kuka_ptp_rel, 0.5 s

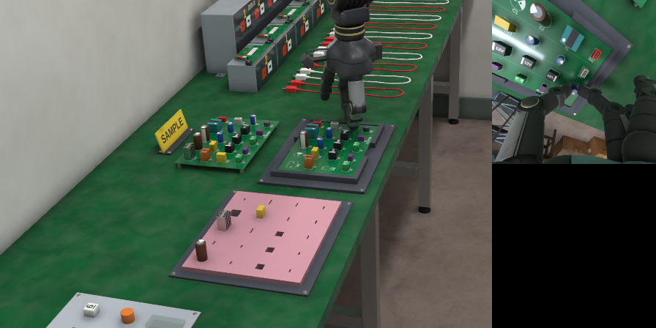R joints -12 35 -25 125 33 24 11, 581 -93 35, 3 -4 -100, 64 -77 5, 9, tips 0 -17 176, 30 110 168, 0 15 178, -30 113 167. Torso joints 474. Camera -110 1329 736, 50 -74 -45, -85 -52 -9

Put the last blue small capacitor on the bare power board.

PTP_REL {A1 0.47, A2 0.45, A3 0.59, A4 -0.05, A5 0.30, A6 -0.52, A7 -0.49}
GRIP(0.0)
